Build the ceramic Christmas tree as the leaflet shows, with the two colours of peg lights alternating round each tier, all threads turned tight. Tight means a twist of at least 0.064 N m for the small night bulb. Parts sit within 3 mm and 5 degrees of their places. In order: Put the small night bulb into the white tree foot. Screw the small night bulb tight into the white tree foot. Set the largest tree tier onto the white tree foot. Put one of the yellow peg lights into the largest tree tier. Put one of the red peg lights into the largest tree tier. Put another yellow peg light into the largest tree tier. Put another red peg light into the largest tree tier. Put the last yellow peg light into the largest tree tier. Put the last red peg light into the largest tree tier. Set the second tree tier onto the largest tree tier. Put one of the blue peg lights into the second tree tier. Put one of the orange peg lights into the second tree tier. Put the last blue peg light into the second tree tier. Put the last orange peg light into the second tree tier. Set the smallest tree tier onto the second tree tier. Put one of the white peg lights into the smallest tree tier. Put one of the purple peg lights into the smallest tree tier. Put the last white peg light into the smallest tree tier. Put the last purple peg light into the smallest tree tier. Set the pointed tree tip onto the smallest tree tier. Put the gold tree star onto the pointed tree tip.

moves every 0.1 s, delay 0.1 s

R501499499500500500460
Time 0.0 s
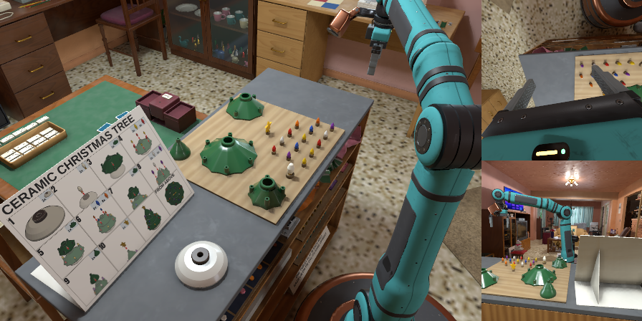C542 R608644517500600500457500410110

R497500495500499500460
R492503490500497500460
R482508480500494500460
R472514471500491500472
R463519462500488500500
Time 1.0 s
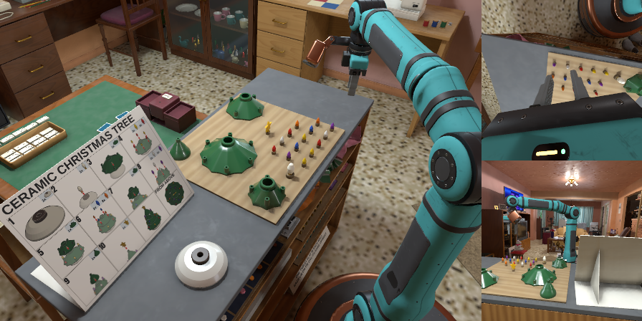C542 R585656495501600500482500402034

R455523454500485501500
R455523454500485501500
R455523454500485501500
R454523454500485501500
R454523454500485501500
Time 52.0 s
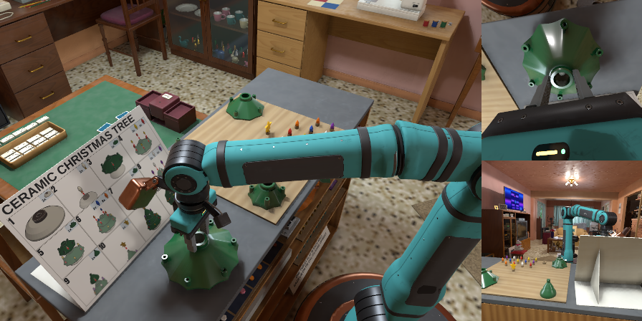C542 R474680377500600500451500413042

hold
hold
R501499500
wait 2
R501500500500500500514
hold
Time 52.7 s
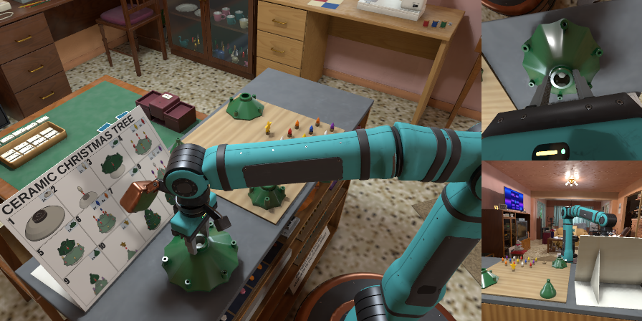C542 R474681377500600500451500413042

hold
hold
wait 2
R501492500
R502484502
R507477507
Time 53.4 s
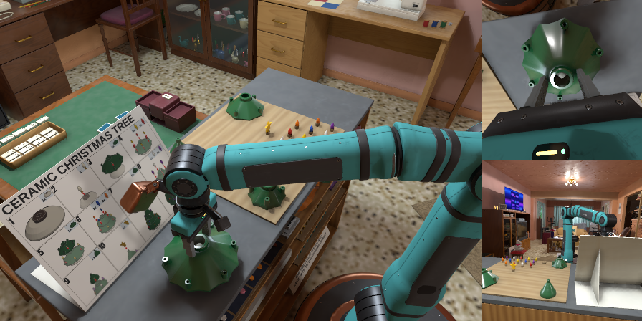C542 R474680377500600500451500413056

R514476515500500500466
R525484528500499500500
R535494540
R542502548500499500500
R544505551500499500500
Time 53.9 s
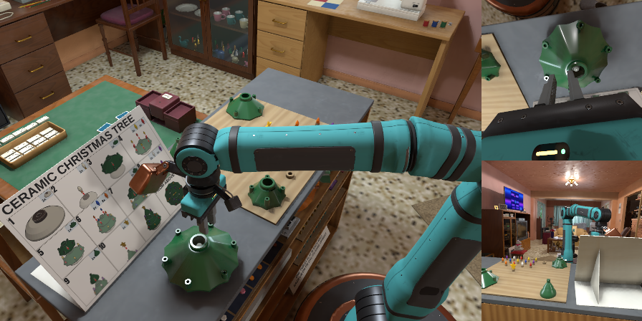C542 R483674387500600500452500412022

R545507552
R545507552501498500500
R546507552
R546507552
R545507552501499500500
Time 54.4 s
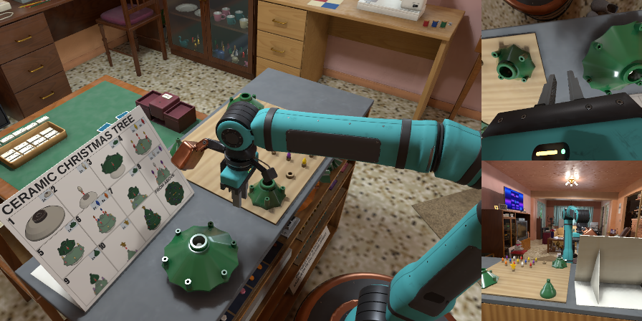C542 R501677407499600499454499411022

R545507552
R545506552501498499500
R545506552
R545507553
R545507553501499499500
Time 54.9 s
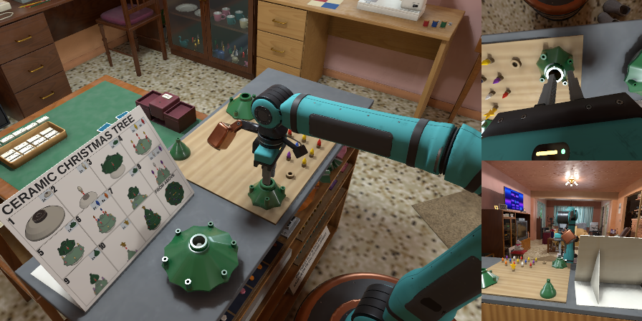C542 R522680431499600499456499410022

R545507553
R545507552501498499500
R544507551
R542507548
R535512539502499500500
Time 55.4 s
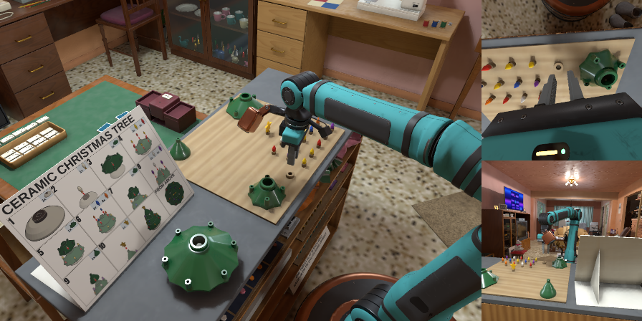C542 R542684453499600499457499410022

R526516529
R515517516501499499500
R507515508
hold
hold
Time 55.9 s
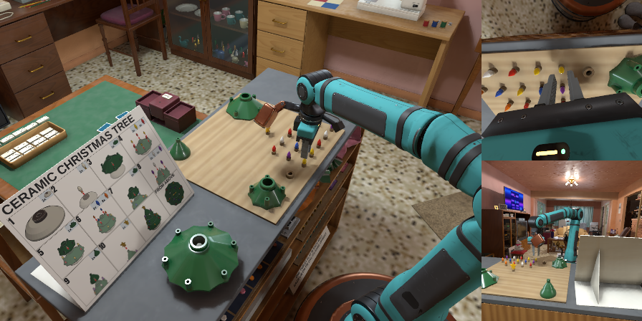C542 R550690463500600499458499409022

R501500499
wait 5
R500499499
hold
hold
R501503499
R501508499
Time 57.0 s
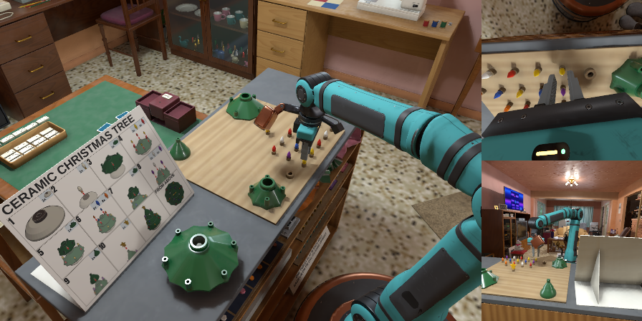C542 R550691463500600500458500409022

R501513499
R501516499
R500513499
R500510499
hold
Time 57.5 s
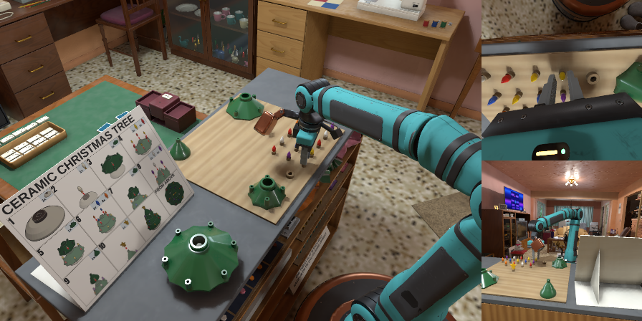C542 R551696463500600500458500409022

hold
hold
R501499499500500500486
hold
hold
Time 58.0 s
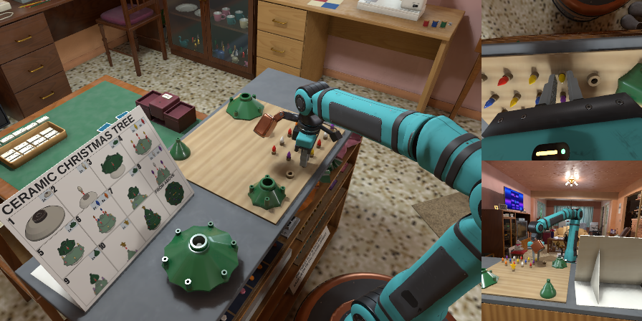C542 R550698463500600500458500409012

hold
R501499500501500500497
R501499500501500500497
R501499500500500500497
R501499499500500500497
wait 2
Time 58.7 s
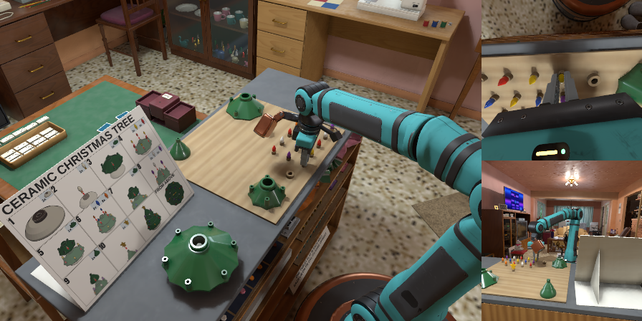C542 R550698463500600500458500409011

R501491500
R500482499
R497465495
R492454488
R482452475
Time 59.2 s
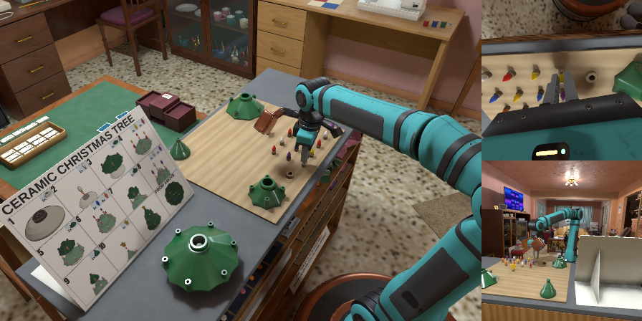C542 R550691462500600500458500409011

R473460461
R466474451500499500500
R462485446
R460492444499499501500
R459494443499499501500
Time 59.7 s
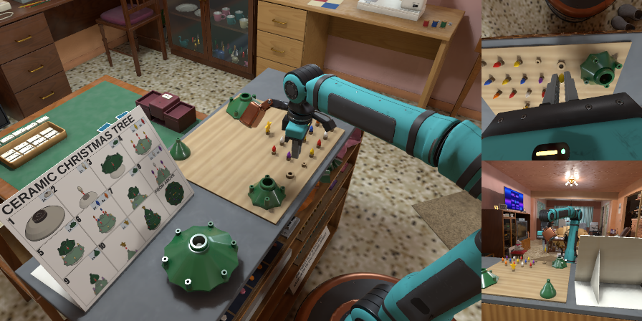C542 R536677445501600501459501409011

R459494443499498501500
R459494442
R460494442
R460495443499499501500
R459495443
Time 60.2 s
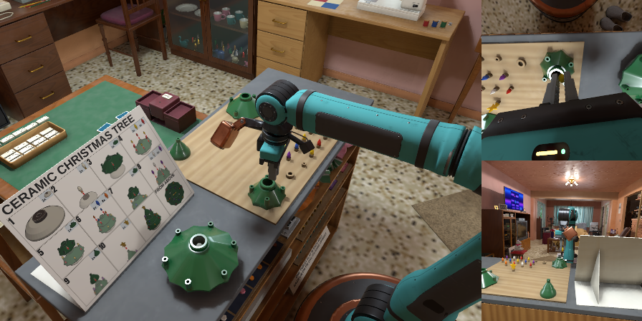C542 R518675420501600501461501408011

R459495443499499501500
R459494443499499501500
R460494443
R459494443499499501500
R459495442
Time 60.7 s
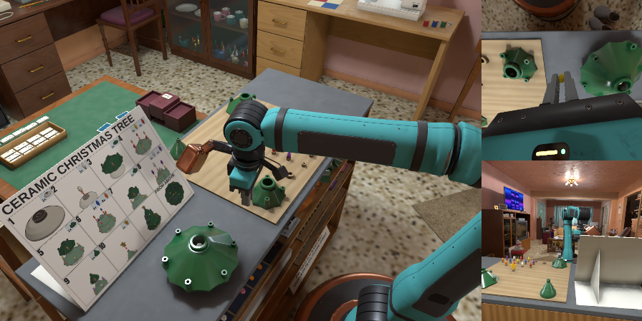C542 R499672397500600501462501407011

R459495442499498500500
R459495443
R459495443
R460497444499499501500
R463506447
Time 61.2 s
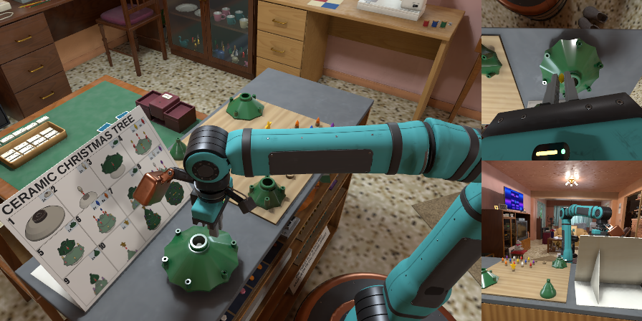C542 R481670373500600501464501407011

R467516454
R476527467
R486533480
R495529491499499500500
R499521496
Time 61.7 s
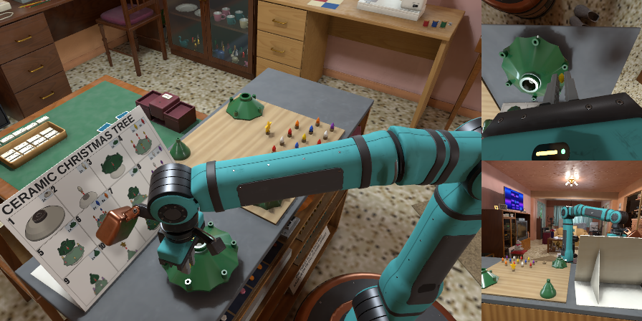C542 R469678357500600501465501406011

R500511499
hold
hold
hold
hold
hold
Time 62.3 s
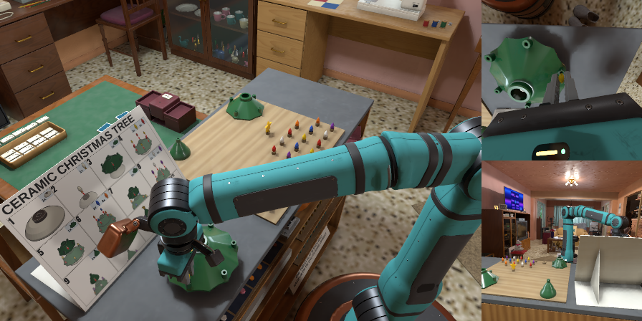C542 R469684356500600500466500406011

R501498501
R501498502
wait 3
R501502500
R502505499
R502508499
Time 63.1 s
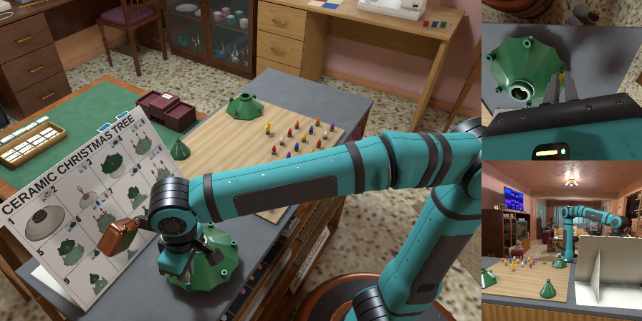C542 R469684357500600500466500406011

R502508500
R501507500
R501506501
R501504500
hold
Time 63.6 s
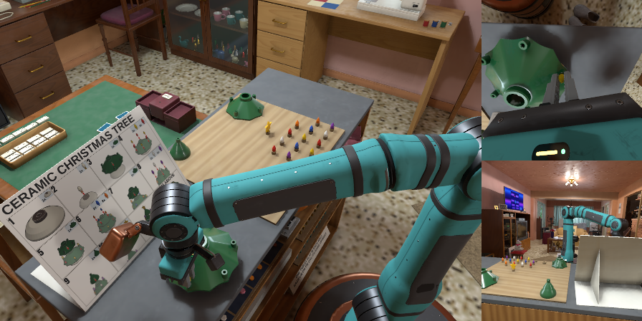C542 R469688357500600500466500406011

hold
R501499500500501500511
hold
hold
hold
hold
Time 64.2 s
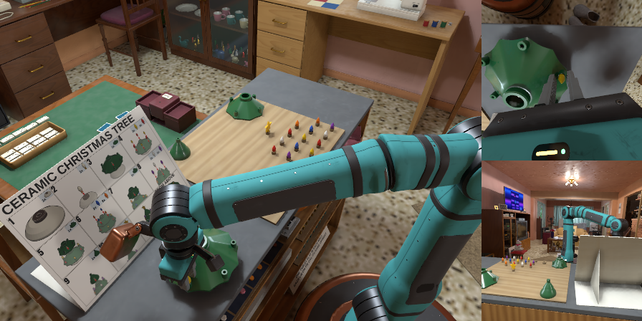C542 R469688357500600500465500406022

hold
R501492501
R501482501
R503467505
R506457510
R513460525
R519471539
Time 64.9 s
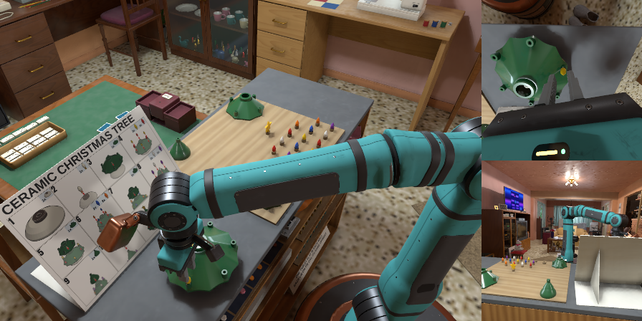C542 R470677359500600500465500406022

R525487552
R528498558
R529504562
R530506563500501500500
R530506563
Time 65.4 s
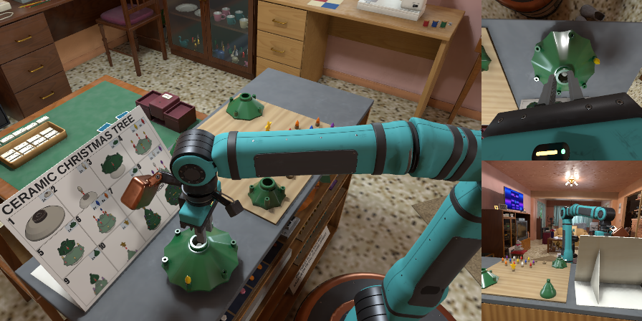C542 R481673382500600499465499406022

R530506563
R530506563
R530507563
R530507563502501500500
R530507563
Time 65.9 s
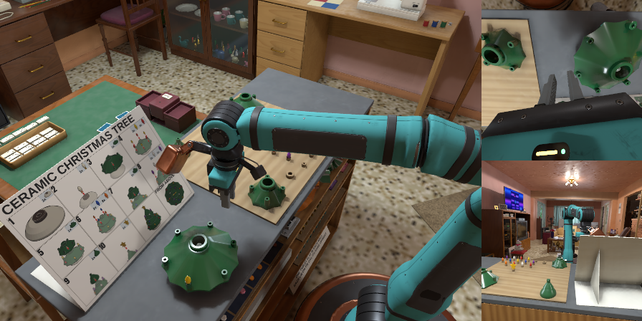C542 R494676408499600499464498407022

R530506563
R530506564
R529506564
R529507563501501499500
R529507563
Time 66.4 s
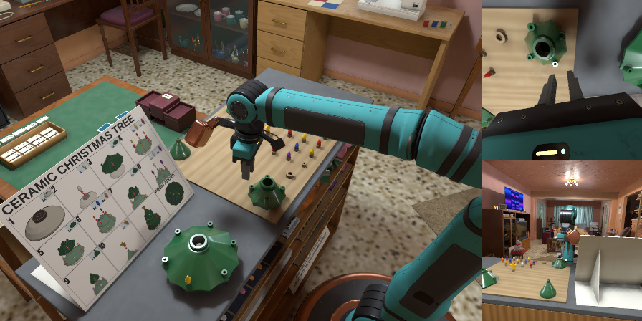C542 R507678436499600499463499407022

R530507563
R530506563
R530507563
R529507561501501500500
R528509558
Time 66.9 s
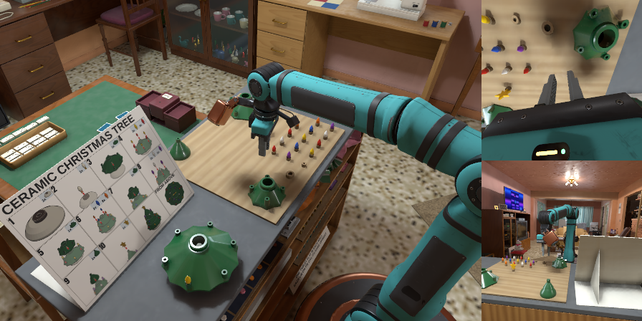C542 R520681462499600499462499407022

R522515546
R516521533
R508522517
R504518507
hold
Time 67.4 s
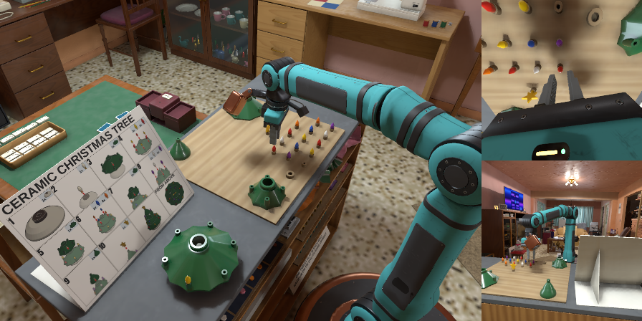C542 R528689479499600499461499408022

R501503499
hold
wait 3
R500499498
hold
R500499498
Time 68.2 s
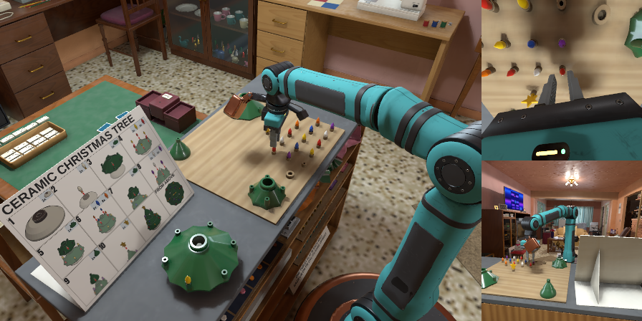C542 R528691479500600500461500408022

hold
hold
R500503499
R501507499
R501513499
R501515499
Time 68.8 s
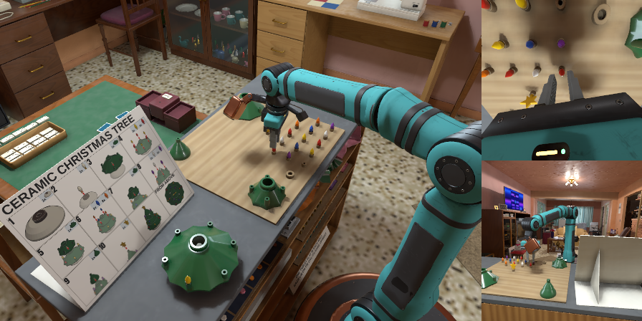C542 R528693479500600500461500408022

R500514498
R500510498
hold
hold
hold
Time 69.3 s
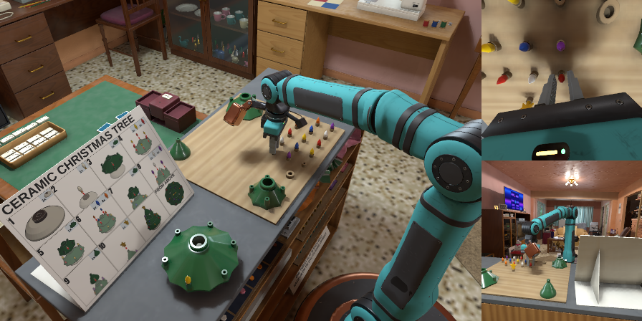C542 R528698478500600500461500408022

R501499499500500500487
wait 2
R500499499500500500497
hold
R500499499500500500497
R501499499500500500497
R501499499500500500497
